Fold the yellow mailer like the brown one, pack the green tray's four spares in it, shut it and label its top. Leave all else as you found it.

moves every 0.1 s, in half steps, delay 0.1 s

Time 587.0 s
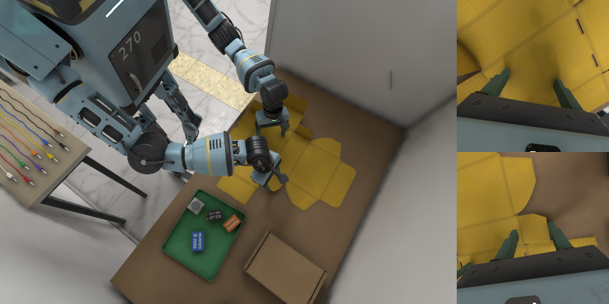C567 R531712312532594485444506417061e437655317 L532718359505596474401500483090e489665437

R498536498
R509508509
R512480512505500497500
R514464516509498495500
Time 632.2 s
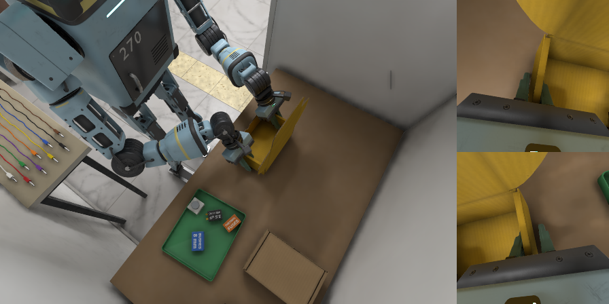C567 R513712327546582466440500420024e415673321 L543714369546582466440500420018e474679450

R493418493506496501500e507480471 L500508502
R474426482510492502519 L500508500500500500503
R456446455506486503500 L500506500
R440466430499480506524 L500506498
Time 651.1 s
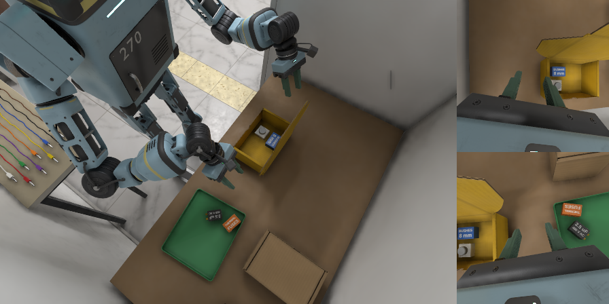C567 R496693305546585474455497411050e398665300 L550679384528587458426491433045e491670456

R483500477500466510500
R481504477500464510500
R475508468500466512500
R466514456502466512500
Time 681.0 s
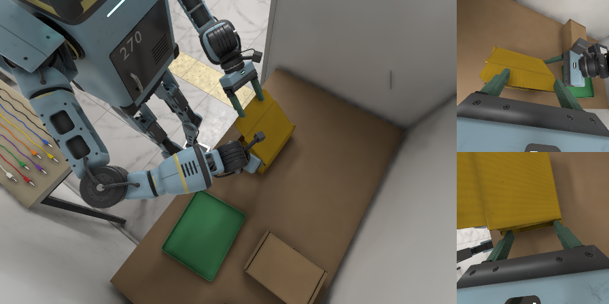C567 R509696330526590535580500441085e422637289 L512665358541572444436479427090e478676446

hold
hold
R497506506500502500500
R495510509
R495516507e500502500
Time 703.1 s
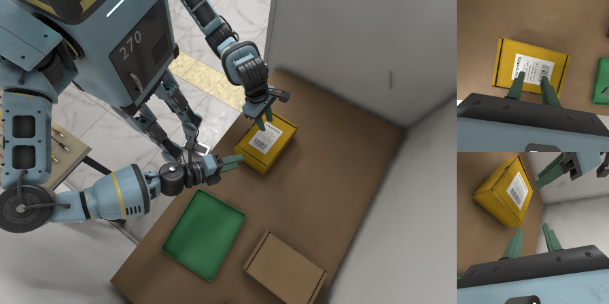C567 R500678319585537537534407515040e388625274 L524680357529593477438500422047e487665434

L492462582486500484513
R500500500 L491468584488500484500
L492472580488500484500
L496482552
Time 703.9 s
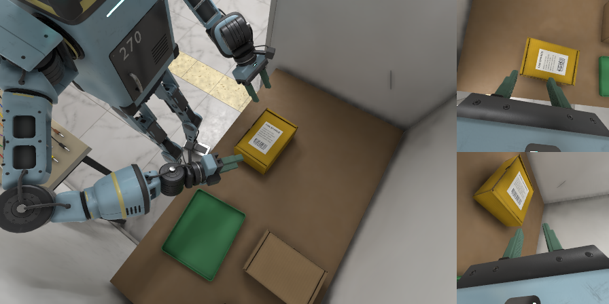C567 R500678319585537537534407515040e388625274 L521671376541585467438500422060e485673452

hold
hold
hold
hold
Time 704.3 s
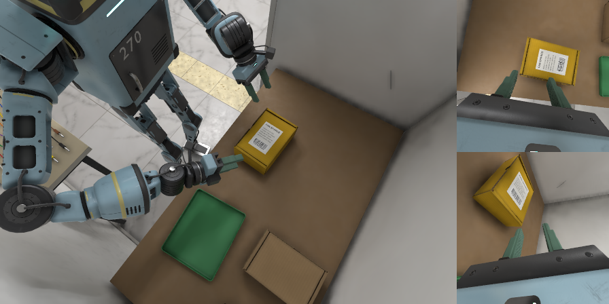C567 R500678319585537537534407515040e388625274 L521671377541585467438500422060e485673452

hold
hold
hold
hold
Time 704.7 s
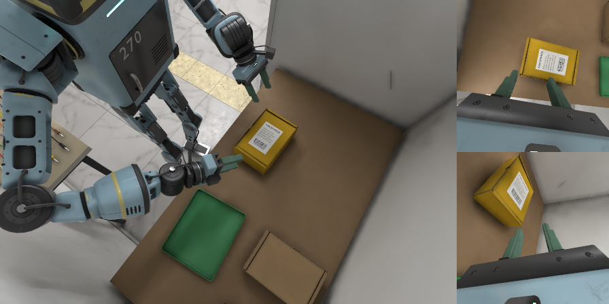C567 R500678319585537537534407515040e388625274 L521671377541585467438500422060e485673452

done
